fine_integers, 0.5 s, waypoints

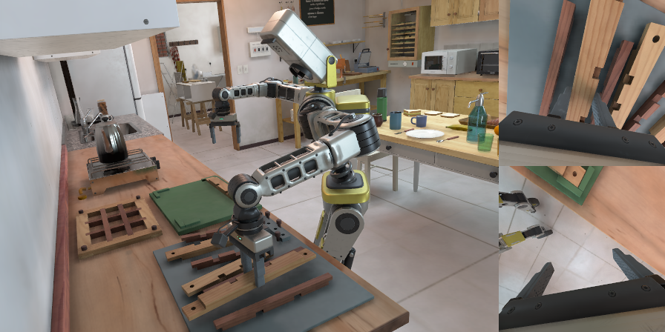R 471 -199 150, 0 0 -100, 100 -9 0, 110. L 183 651 53, 0 0 -100, 71 -71 0, 38. Base. Camera 4 1318 544, 23 -92 -32, -97 -21 -10
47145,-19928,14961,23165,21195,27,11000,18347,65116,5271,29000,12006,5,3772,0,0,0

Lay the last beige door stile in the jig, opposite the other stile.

47140,-19950,14955,23165,21198,32,11000,23145,59613,9847,30113,8918,31,2766,-7,-1,0
